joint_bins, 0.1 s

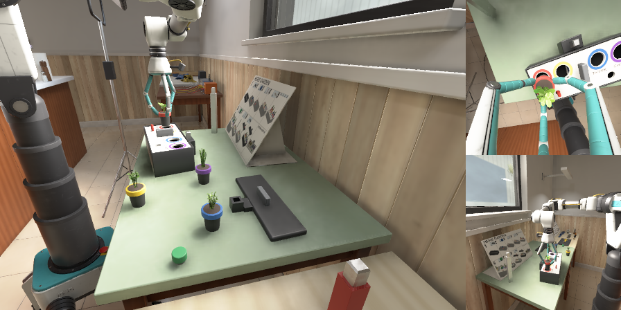R joints 90 33 -102 108 -95 80 47, 415 -48 141, -1 -2 -100, -88 -47 2, 41, tips 0 -26 199, 25 15 199, -22 14 199. Torso joints 430. Base. Camera 109 -931 362, 54 74 -41, 81 -59 1

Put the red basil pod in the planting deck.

127 128 127 127 127 127 128 37 128 128 128 128 128 128 128 128 128 128 128 128 128
